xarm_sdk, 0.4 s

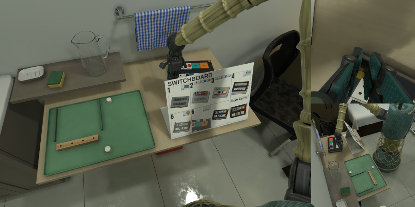R 656 -541 86, -1 1 -100, 74 -68 -1, 14. Base. Camera 367 64 800, 31 -47 -82, -83 -55 0
arm.set_servo_cartesian([655.8, -541.0, 85.8, -179.3, 0.2, 47.5])
arm.set_gripper_position(110)
base.move(0.0, 0.0, 0.0)

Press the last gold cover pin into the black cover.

arm.set_servo_cartesian([655.5, -540.6, 76.2, -179.8, 0.0, 47.5])
arm.set_gripper_position(51)
base.move(0.0, 0.1, 0.0)
